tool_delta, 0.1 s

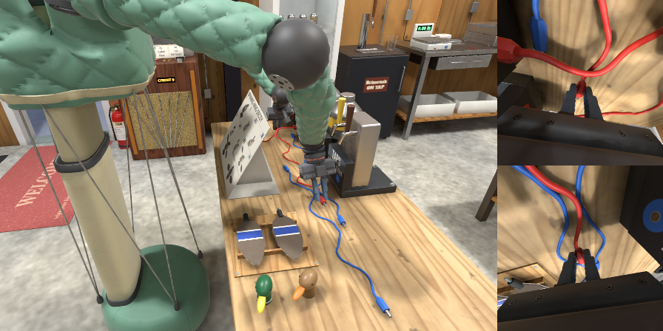R 232 626 833, 17 91 -38, 98 -11 18, 15. L 129 631 1432, -5 91 41, -99 0 -13, 15. Base. Camera 664, -1 51 86, 100 2 0

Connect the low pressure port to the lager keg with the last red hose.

R503498456498496496485 L478501469501499503485 B500500500
